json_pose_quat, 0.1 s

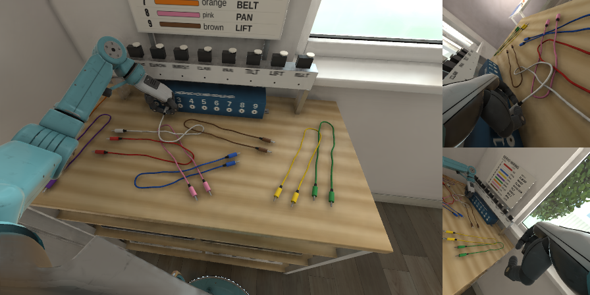R 437 -302 254, 23 22 -95, 76 57 31, 10, tips 18 29 107, 18 64 108, 6 43 74. L 553 381 19, 10 2 -99, -26 96 0, 0, tips 17 -35 106, 19 -55 107, 7 -45 63. Base. Camera 182 28 450, 56 23 -79, 38 -92 0
{"right": {"position": [0.437, -0.302, 0.254], "rotation": [0.055, 0.436, 0.886, 0.149], "gripper": 0.010, "thumb": [0.018, 0.029, 0.107], "index": [0.018, 0.064, 0.108], "middle": [0.006, 0.043, 0.074]}, "left": {"position": [0.553, 0.381, 0.019], "rotation": [0.050, -0.133, 0.990, 0.005], "gripper": 0.000, "thumb": [0.017, -0.035, 0.106], "index": [0.019, -0.055, 0.107], "middle": [0.007, -0.045, 0.063]}, "base": [0.000, 0.000, 0.000]}

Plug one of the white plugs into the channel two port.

{"right": {"middle": [0.006, 0.044, 0.074]}, "left": {"position": [0.556, 0.382, 0.020], "rotation": [0.054, -0.133, 0.990, 0.007], "thumb": [0.019, -0.047, 0.100], "index": [0.022, -0.043, 0.099]}}
